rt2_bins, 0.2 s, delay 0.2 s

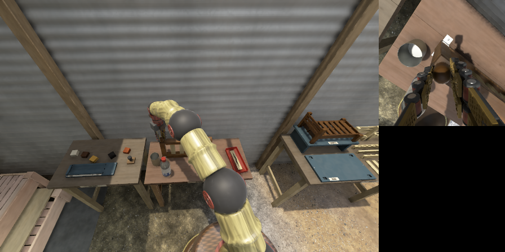R 752 275 236, 1 1 -100, 57 -82 0, 27. Camera 61 184 1081, 67 -11 -73, -15 -99 0

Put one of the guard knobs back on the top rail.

0 128 128 128 128 128 138 184
